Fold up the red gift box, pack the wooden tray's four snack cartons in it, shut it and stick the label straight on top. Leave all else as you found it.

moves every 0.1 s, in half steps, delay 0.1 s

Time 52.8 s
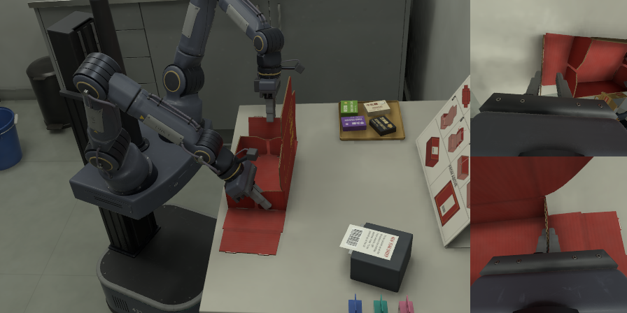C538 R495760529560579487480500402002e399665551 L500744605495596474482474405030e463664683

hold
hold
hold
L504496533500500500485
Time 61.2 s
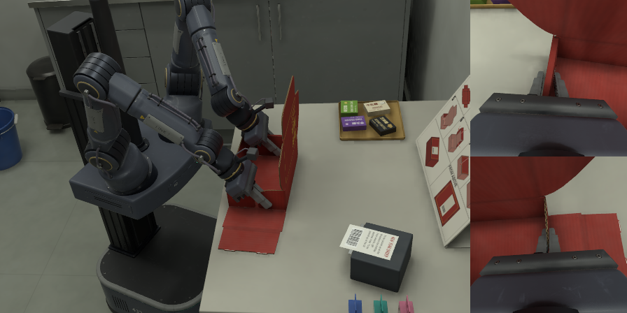C538 R495759529560579487480500402002e400665551 L506759587559581504489513401021e452664643

hold
hold
R497504505500498500528
hold
hold
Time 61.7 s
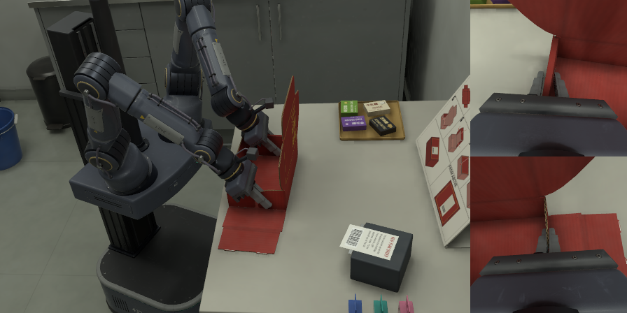C538 R495759529560579487480500402002e400665551 L506759587559581504489513401021e452664643

R496504502
hold
hold
R497496501501500505500
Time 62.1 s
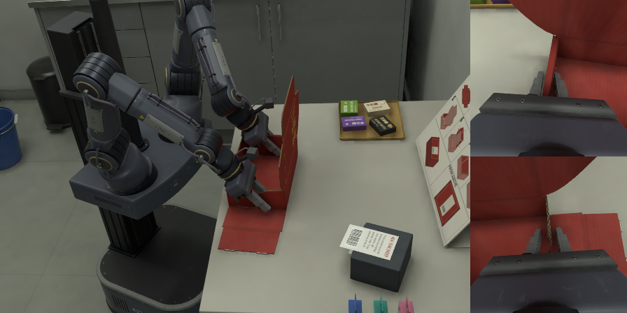C538 R495759530560579488481500402030e400665551 L506759587559581504489513401021e452664643

R493482500504500516500
R492464502506502525500
R489452503508502533500
R486446503508502537500
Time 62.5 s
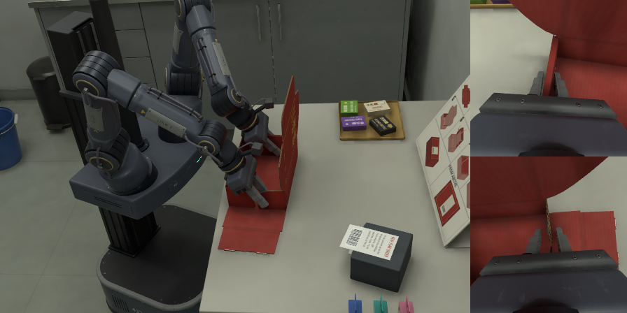C538 R493755530550586490480500402030e399665552 L506759587559581504489513401021e452664643

R485444502507502542500
R485448498509502540500
R484452488510502538500
R479468469509500531500
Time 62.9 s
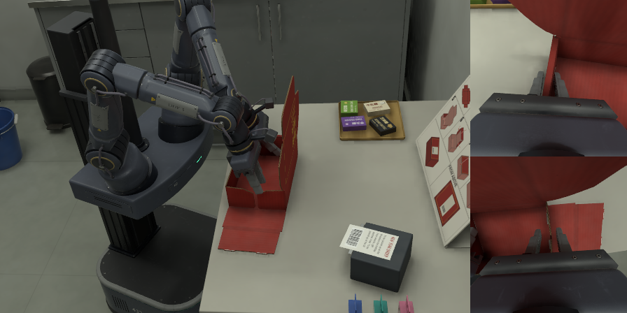C538 R490743530524597495478500402030e403665554 L506759587559581504489513401021e452664643

R474490442507500523500e533518485
R470508414509500517500e530522474 L504530500502498492510
R466518398511500513500 L504530500502498492504
R466520393510500511500
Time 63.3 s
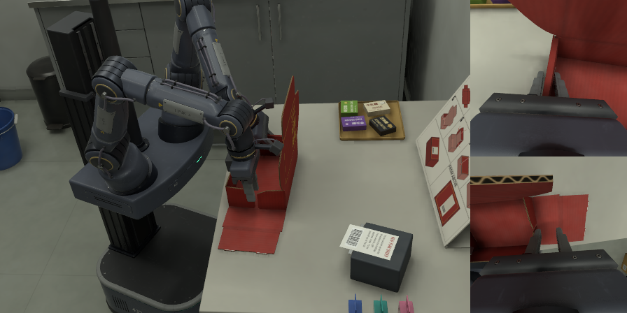C538 R485742517508600501478503402030e410669551 L506759587558581504489513401021e452664643

R469518404508500510500
R477522426505500508500
R487530455502500504500
R492550470501500503500
